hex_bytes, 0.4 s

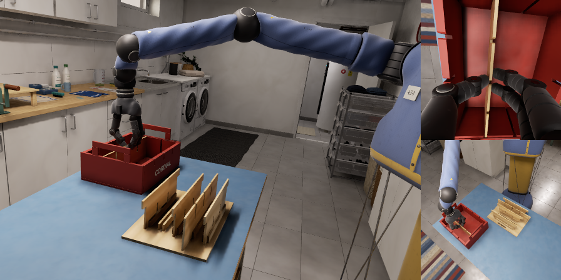R -270 370 1073, 7 100 -3, 95 -7 -29, 3, tips 0 -14 176, 15 11 178, -15 11 177. Camera 1330, 3 29 96, 99 -10 0

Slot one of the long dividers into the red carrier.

7FD807707800800800D5280077880F80088D80180089C80E
